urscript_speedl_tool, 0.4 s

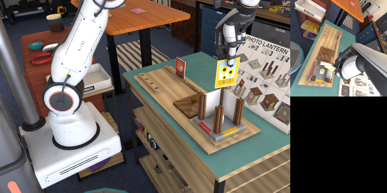R 271 389 823, 2 98 -21, -14 21 97, 0, tips 19 47 177, 32 64 170, 8 66 167, -14 61 79, -31 60 72. Base. Camera 688, -4 54 84, 100 7 0

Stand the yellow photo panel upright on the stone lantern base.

speedl(in_tool([0.010, -0.127, 0.062, 0.04, -0.15, -0.80]), a=5)
rq_move(255)
set_thumb([0.000, 0.000, 0.000])
set_index([0.000, 0.000, 0.000])
set_middle([0.000, 0.000, 0.000])
set_ring([0.000, 0.000, 0.000])
set_little([0.000, 0.000, 0.000])
set_base([0.000, 0.000, 0.000])
